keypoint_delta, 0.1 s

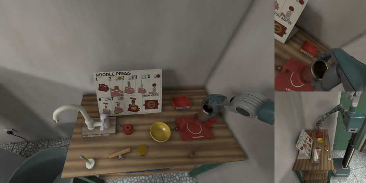R 361 539 350, -1 100 -1, -2 1 100, 56, tips 15 11 124, 24 83 126, 6 82 126, -10 41 66, -21 39 60. Base. Camera 1542, 0 75 66, 100 0 0

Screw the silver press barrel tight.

R500502500500500508500499492t500503500i500495500m500495500r500500499l500500500 B500500500
